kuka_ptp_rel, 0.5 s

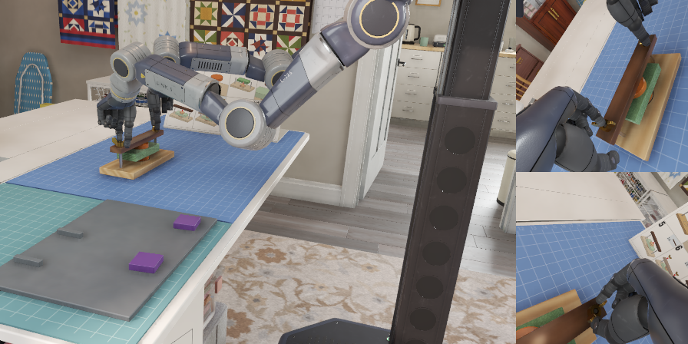R joints -15 62 -27 34 -13 -90 84, 662 -81 103, 0 0 -100, 57 -82 0, 7, tips 11 31 124, 16 63 125, 7 43 72, -10 41 64, -21 39 58. L joints 11 48 -24 59 38 -70 -32, 648 110 106, 3 -2 -100, -75 65 -4, 23, tips 15 -20 125, 15 -73 126, 7 -43 74, -10 -40 66, -21 -39 59. Torso joints 564. Base. Camera 31 1125 435, 24 -91 -32, -96 -28 6

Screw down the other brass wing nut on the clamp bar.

R: PTP_REL {A1 -2.37, A2 1.47, A3 2.08, A4 -4.06, A5 -2.10, A6 -2.32, A7 15.60}
R: GRIP(7.0)
R: SET_ring({ring_x 0.0, ring_y -0.5, ring_z 1.3})
L: PTP_REL {A1 0.02, A2 -0.03, A3 0.00, A4 0.08, A5 -0.01, A6 -0.03, A7 0.01}
L: GRIP(30.3)
